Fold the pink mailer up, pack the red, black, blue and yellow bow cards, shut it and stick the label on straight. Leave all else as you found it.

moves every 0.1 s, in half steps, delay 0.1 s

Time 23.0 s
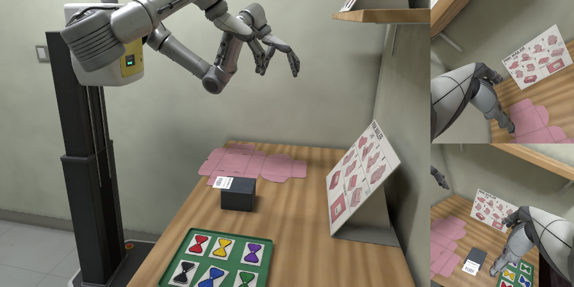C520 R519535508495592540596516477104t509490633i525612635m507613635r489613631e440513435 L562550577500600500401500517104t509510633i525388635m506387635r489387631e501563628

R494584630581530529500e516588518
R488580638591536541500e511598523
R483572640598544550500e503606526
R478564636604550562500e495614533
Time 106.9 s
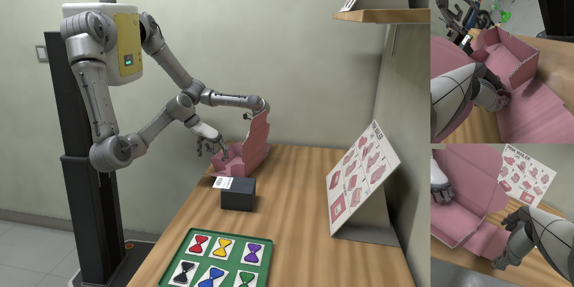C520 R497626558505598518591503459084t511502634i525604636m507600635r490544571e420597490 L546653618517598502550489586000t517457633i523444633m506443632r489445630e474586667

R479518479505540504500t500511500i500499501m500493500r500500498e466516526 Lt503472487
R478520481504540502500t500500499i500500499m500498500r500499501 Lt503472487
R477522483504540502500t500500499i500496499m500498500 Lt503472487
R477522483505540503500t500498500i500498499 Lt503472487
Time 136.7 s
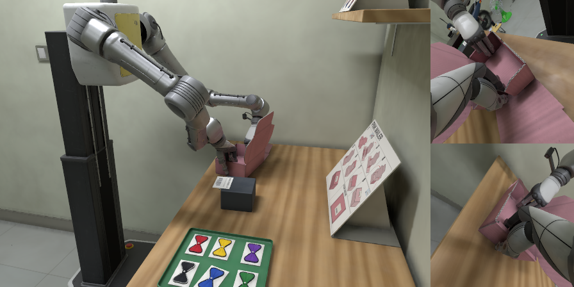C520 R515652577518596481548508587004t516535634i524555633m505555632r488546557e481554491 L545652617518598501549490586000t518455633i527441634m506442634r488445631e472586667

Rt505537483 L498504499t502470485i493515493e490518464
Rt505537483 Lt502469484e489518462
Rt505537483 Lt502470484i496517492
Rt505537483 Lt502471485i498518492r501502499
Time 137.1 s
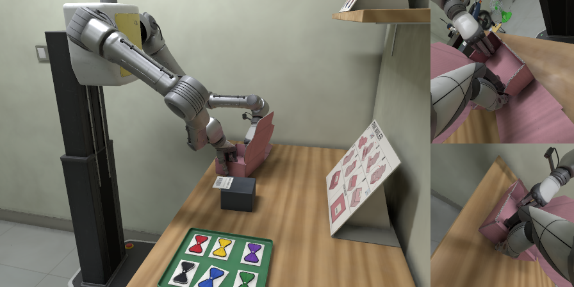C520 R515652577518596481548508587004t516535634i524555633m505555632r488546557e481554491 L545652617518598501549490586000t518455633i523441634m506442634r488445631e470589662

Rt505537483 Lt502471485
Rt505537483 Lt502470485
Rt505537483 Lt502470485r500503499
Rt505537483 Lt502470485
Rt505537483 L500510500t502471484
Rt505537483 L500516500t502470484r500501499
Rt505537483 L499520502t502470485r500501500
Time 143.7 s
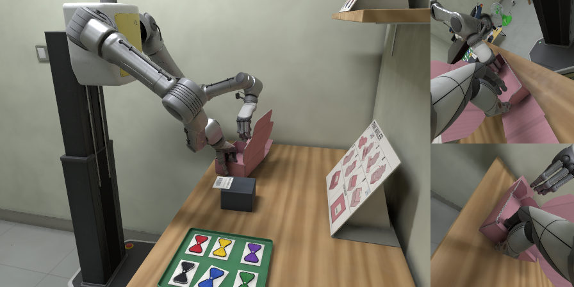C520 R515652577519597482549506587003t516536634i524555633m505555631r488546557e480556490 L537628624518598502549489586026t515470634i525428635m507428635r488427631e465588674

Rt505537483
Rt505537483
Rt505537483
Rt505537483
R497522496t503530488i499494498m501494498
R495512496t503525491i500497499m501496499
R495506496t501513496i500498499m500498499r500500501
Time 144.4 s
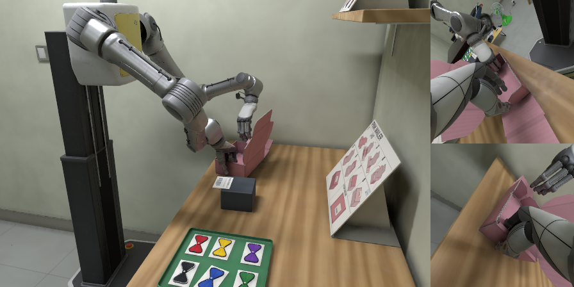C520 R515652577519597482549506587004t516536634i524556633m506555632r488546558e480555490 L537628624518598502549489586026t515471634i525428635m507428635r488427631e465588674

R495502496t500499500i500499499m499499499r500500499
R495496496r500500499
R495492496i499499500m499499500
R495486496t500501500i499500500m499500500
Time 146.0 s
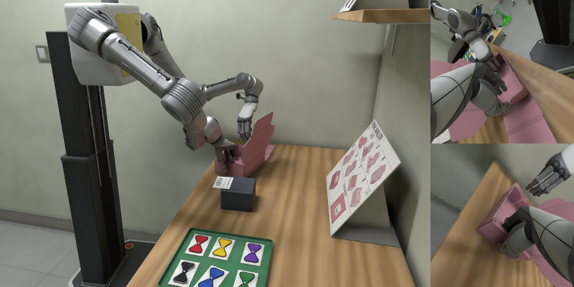C520 R514649576519597485549504587016t516533635i525565635m506566635r489544569e479555486 L537628624518598502549490586026t515471634i525428635m507428635r488427631e465588674

hold
Ri500501500r500500501
Rm500501500
Rt501503500i501499500m500498500r500500502
R497500496500504500500t500504499i500499500m500498499r500500501
R495502496500508500500t501511497i499496499m500495498r500500499
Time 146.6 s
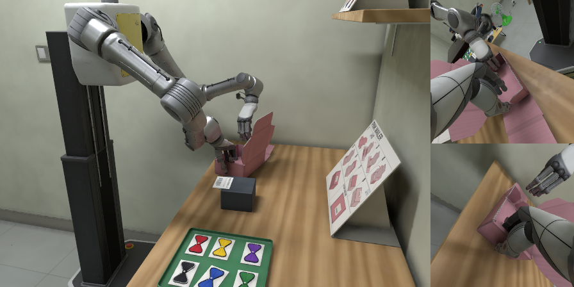C520 R513649575519597485549504587014t516535635i526565635m506565635r489543571e478555486 L537628624518598502549490586026t515471634i525428635m507428635r488427631e465588674

R495502496t502522492i498491497m500491496r500500497
Rt504533485i498485494m499486493r500500497
Rt503532484i498486494m499486493r500500497
Rt503532483i498485493m499485492r500500497
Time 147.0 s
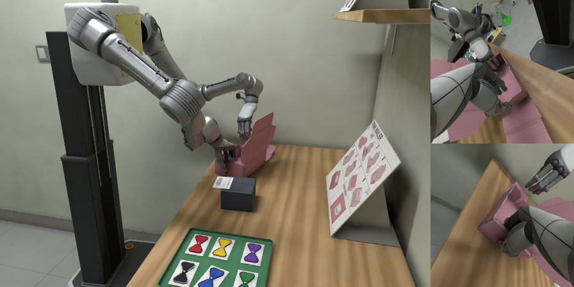C520 R513649575519597484552504585004t517542633i525562634m506561633r489544568e478556486 L537628624518598502549490586026t515471634i525428635m507428635r488427631e465588674

Rt504533483i497484493r500500497
Rt504534482i497483492m500483491r500501497
Rt504534482r500501497
R499500497t503534482i498482493r500501497 L497498496
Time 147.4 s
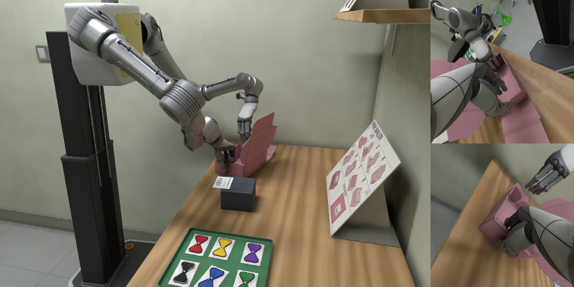C520 R513649575519597484552504585003t517542633i524562634m502560633r489545564e478556486 L537628624518598502549490586026t515471634i525428635m507428635r488427631e465588674

R498500486t503534482 L497498488
R499498473t503534482i498482492r500501498 L494498475500498500500
R499500460500498500500t503534482 L493498464
R499500455t502534482e492486470 L494498457500496500500
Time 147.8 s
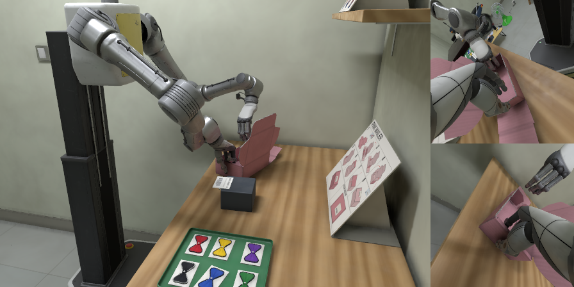C520 R513649572518597484552504585003t517542633i525562634m501559633r489546561e476555482 L537628621518598502549490587026t515471634i525428635m507428635r488427631e465589672

R499500451500496500500t502534482e491482467 L493498455500496500500
R498500453t502534482e489484466 L492498456500496500500
R498500457500498500500t502534482i496482492e489488471 L494496462
R498500466500498500500t502534482m504484491 L496498467500498500500
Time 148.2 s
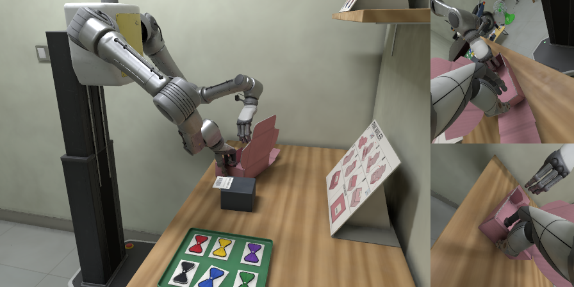C520 R513649562519597485550504586003t517542633i525562634m501560633r489546560e474552475 L536629612517598502546490588026t515471634i525428635m507428635r488427631e465591667

R499500479t501534482 L496498480
R499500493t501534482m501485492
Rt501534482m496487494
Rt501534482
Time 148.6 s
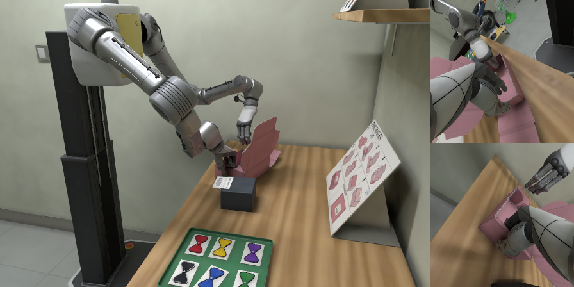C520 R513649559519597485549504587003t517542633i524562634m508560633r489546560e473551473 L535628609517598503546490588026t515471634i525428635m507428635r488427631e466591666

Rt501534482m498486493
Rt501534482
Rt501534482 L497498501
Rt501534482m499485492
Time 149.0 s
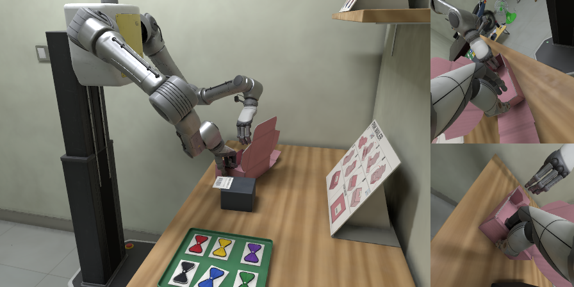C520 R513649559519597485549504587003t517542633i523562634m507560634r489546560e473551473 L535628609517598502546490588026t515471634i525428635m507428635r488427631e466591666

Rt501534482
R498500499t501534482
Rt501534482m496486493
Rt501534482
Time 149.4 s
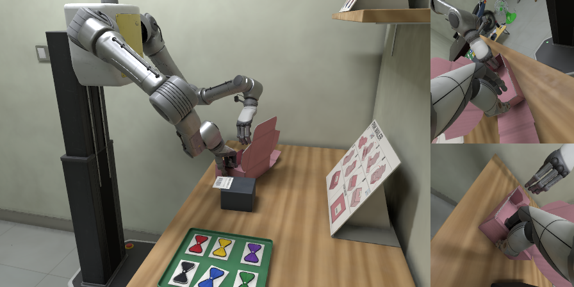C520 R513649559519597485549504587003t517542633i524562634m509560633r489546560e473551473 L535628609517598502546490588026t515471634i525428635m507428635r488427631e466591666

Rt501534482 Lt500502501i500498501m500499501
Rt501534482m500485492 Lt498510502i500488503m500493502r500506498
Rt501534483 Lt496523502i501474502m500480502r500522484
Rt500534482 Lt495532499i500470500m500469501r500528464
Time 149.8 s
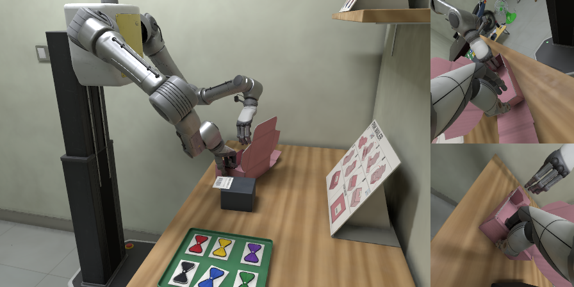C520 R513649559519597485549504587003t517542633i523562634m507560633r489546560e473551473 L535628609517598502546490588040t514477636i525419638m507423637r488432629e466591666

Rt500534482 Lt496528497i500474497m500469498r500520449
Rt500534482 Lm500480498r501508464
Rt500534482 Lm500491498r501501483
Rt500534482 Lr501500494
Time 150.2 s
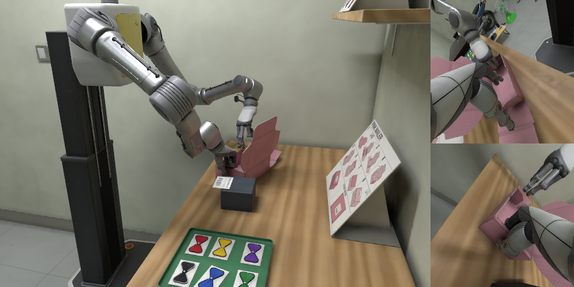C520 R513649559519597485549504587003t517542633i523562634m508560633r489546560e473551473 L535628609517598502546490588104t509509633i525389635m507389636r489458577e466591666

Rt500534482 Lr500498496
Rt499527487i499486494m498489494r499501500 L497496507500492500500t500499500i500499500m500501500
Rt497522491i500489496m498491496 L495496520498478504500
Rt497518493i500491497m498493497 L496496527497466507500t500498500i500501500
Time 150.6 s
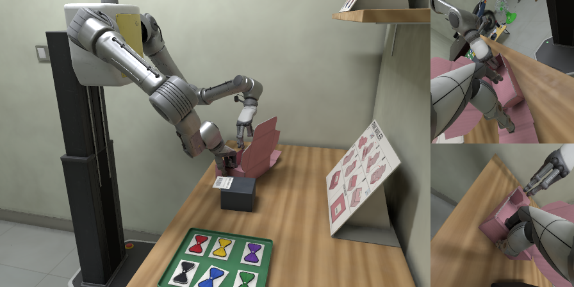C520 R513649559519597485549504587004t517541633i524562634m508560633r489547560e473551473 L535628610517599503543490590104t509509633i526389635m507388635r489456572e464592666

Rt496516494i500492497m499494497 L500496529497462507500i500502500m500502500
Rt496514495m500495498 L506494525497462507500t500498500i500503500m500503500
Rt496513495i499493497 L514494522497462507500t500495501i500502500r500500499e487508490
R497504501501502498500t495512496i499494498m500496499 L517496519497462507500t500498500e492506485
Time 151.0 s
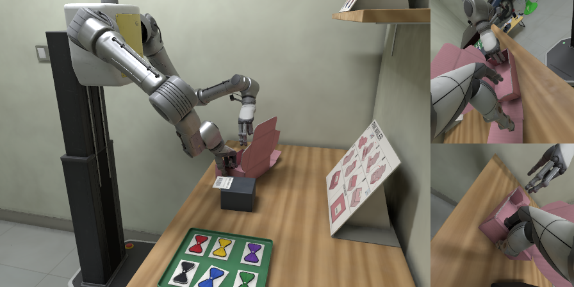C520 R513649559519597485550504587005t517540633i525562634m507561634r488547560e473551473 L536627615510599504518494598099t509506633i525392635m507391635r489456572e459594667

R497512501504506497500t495511496 L520496518497464507500t500498500i500501500m500501500e495504487
R498518499504508497500t495511496i499495498 L523494517497464507500t500494501i500504501m500503500r500500499
R498526499505510498500t495511496m499497499 L525494516497462507500t500499500i500502500m500503500r500500501
R498528499504510497500t495511496i499496499 L527496517497462505500t500499500m500501500r500500501
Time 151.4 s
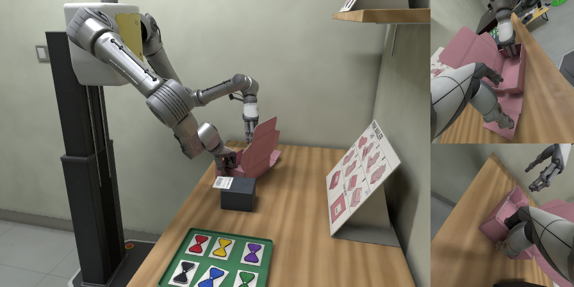C520 R514650559520597486553501585005t517539633i525561634m507560634r488547560e470555473 L540627619504600503492497600092t510501634i525395636m507393635r489456570e458595664

R496532498503508499500t501513496i500498500 L527496517497462505500t500495500i500502500m500502500r500500499
R496532498503506499500t501514496m500498499 L528498515497464507500t500499500m500503500r500501500
Rt501514496r501500502 L530498516497464507500t500499500i500501500m500502500
R496530498t501514496 L530498516497462507500t500495500i500503500m500504500r500500499
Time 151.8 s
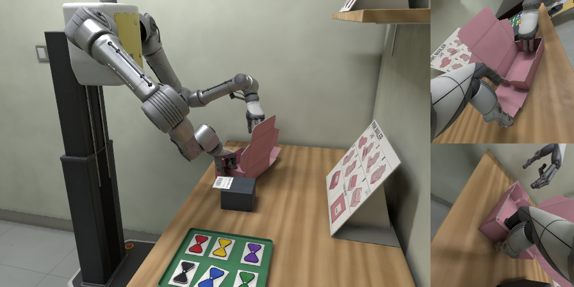C520 R514651559521597486557499582006t516537634i525559634m506559633r488546557e468558473 L545626622498600500466499594087t510499634i525397636m507396635r489457571e459595662

Rt501515495 L527498517497462507500t500499500i500501500m500503500r500499500
R498524499498502504500t501515495 L523500517497462505500t500501500i500499500m500501500e500506476
R501524503495502506500t501515495 L522502519497462505500t500497500i500502500m500503500r501500500
R501522503492502507500t501515495 L520506518497462507500t500501499i500500499m500502500r500500501
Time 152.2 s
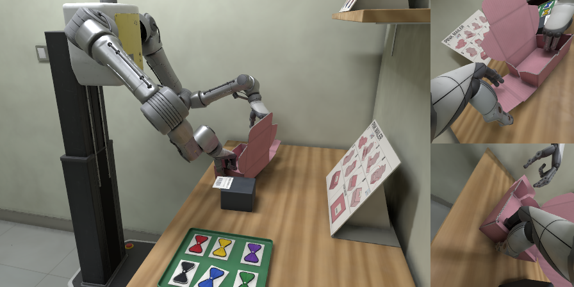C520 R514652559520597485558501582006t516536634i525558633m506558633r489546557e470557474 L550626626493600497442499581084t511498634i525397636m507399635r489456571e459596658

Rt501516495 L520510518497464507500t500499500i500503500m500503500
R498522499499502502500t502516495 L517514519498464508500t500498500i500505500m500503500
Rt502516496 L513514519499462506500t500495500i500503500r500500499
Rt502516496 L509516519497462505500t500500499m500501500r500501500e488504501
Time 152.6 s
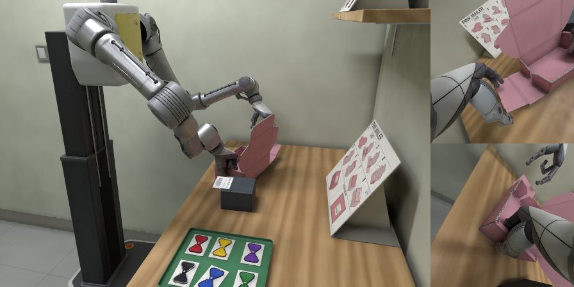C520 R514652560517597481558505581006t516536634i525557633m506558633r489546557e472556476 L554628630489599492423496563077t511496634i525402636m507403635r489456572e458597654

Rt502516496 L508520521497462507500t500499500i500502500m500502500e487502518
Rt502516495 L509522524497464507500t500499500i500501500m500501500e491502515
Rt502516495 L508524521497464507500t500493500i500503500m500503500r500499499
Rt502516495 L506524520497462507500t500497500i500503500r500499500e490506489
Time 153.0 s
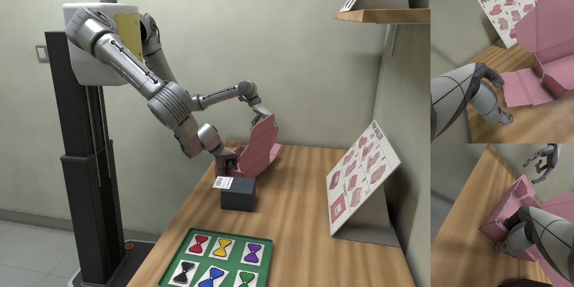C520 R514652560517597481558505581006t516536635i525557633m506558633r489546557e472556476 L556632634486598486409493541074t511493634i525404635m507404635r489457572e456598656

Rt502516495 L504524520497462507500i500501500m500501500e489504499
Rt502516495 L503518517498470504500t500494500i500504500m500504500r500500499e492502507
Rt502516495 L502510510t500499500i500501500m500501500r500501500
Rt502516495 L501502503500496500500t500494500i500503500m500503500r500500499
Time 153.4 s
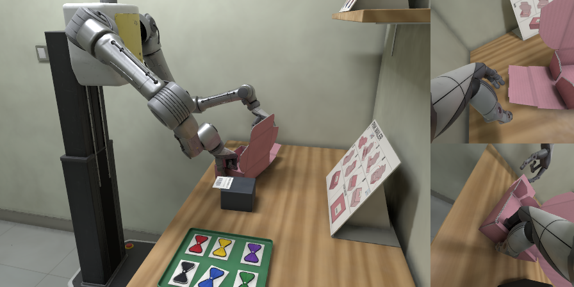C520 R514652560517597481558505581006t516536635i525557633m506558633r489546557e472556476 L557637637486597480402490519064t512488634i525407635m507408635r489456571e454599656

Rt502516495 L500500500t500503500i501500500m500499500r500500501
Rt502516495 Lm500499500
R496516498t502518494i499500500m500499499 Lm500499500
R496508498t502519494
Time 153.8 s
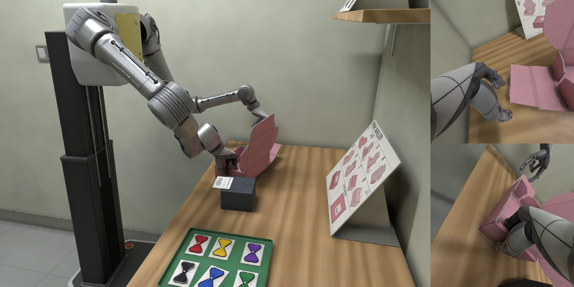C520 R514652560517597481558505581006t516536635i525557633m506558633r489546557e472556476 L557637637486597480402490518066t512489634i526408635m507407635r489457572e454599656

R498500499t501509498i500499500m500499500r500500502
R500492500t500499500i501499500m500499500r500500499
R501486503t500498500i501499500m500500499r500500499
R499480502t500498500i500500499m500501500
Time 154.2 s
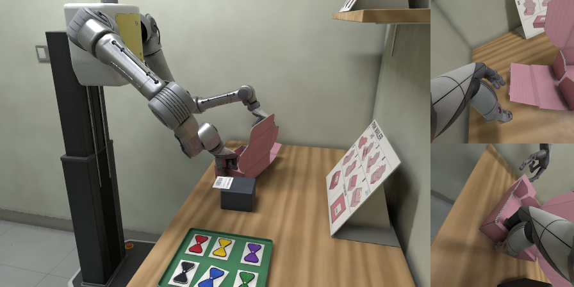C520 R514651559517597481559505581007t516535635i525559634m507558633r489547557e472555475 L557637638486597480402490518067t512490634i526408635m507407635r489457572e453599656

R496480500t500501500i500499499m500501500
R496486498i499500500
R498492499502500501500t500498499i500503500m500503500
R503496504503500504500t499494499i500510501m500509501r500498504
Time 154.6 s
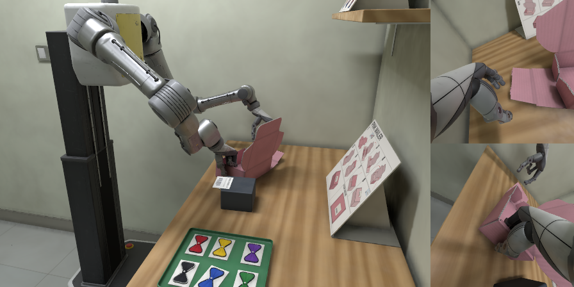C520 R514648560517597482559505581009t516534635i525559633m507559633r489547557e472553474 L557637638486597480402490518067t512490634i526408635m507407635r489457572e453599656

R504498506504500506500t500498500i500505501m500505501e513488506
R503498508506500507500t500497500i500507501m500506501r500497506e512490508
R501500507506500507500i501506501m500505501r500499506
R501498507506500507500t499495500i501509501m500509501r500499506
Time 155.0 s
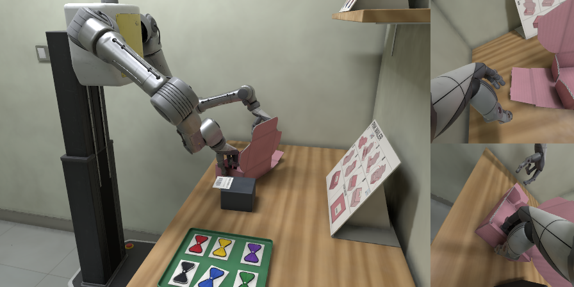C520 R515648561513598485559505581022t515530634i525568634m507567634r489543563e474552475 L557637638486597480402490519067t512490634i526408635m507407635r489457572e453599656

R502500505506500507500t500499500i501504501m500504501r500500506
R504500506506500507500t499497500i500505501m500505501r500500505
R504500506506500507500i500503500
R503498508506500505500t499495500i500506500m500506500r500500502
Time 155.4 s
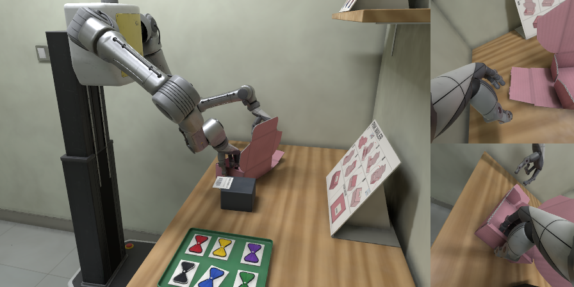C520 R515648562508599489558505581033t515526634i526575636m507575635r489543570e475550476 L557637637486597481402490519067t512490634i526408635m507407635r489457572e453599656

R501504507506500505500t500499500i500502500m500502500
R501514507t499496500i500504500m500504500
R500524504t499494500i500506500m500506500
R499526502t499492500i500508500m500508500
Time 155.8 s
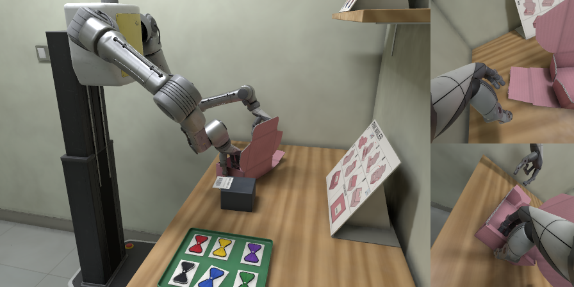C520 R516650564505600492558504581042t514522634i526580636m507580635r489543571e475552477 L557637637486597481402490519067t512490634i526408635m507407635r489457572e453599656

R499524497i500505500
R497524496i500505500
R497526496i500506501
R498526495i500508502
